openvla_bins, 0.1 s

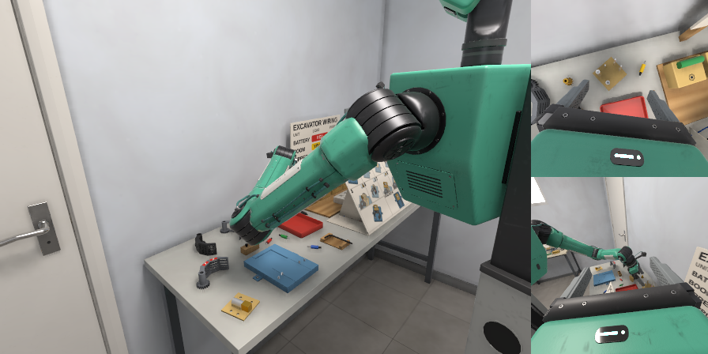R 376 -264 1166, -87 25 -43, -49 -29 82, 110. L 47 70 1212, -11 70 71, 95 -15 29, 110. Base. Camera 546, -5 -95 -30

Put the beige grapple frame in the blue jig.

128 128 128 128 128 128 255 124 132 135 129 127 129 162 128 128 128
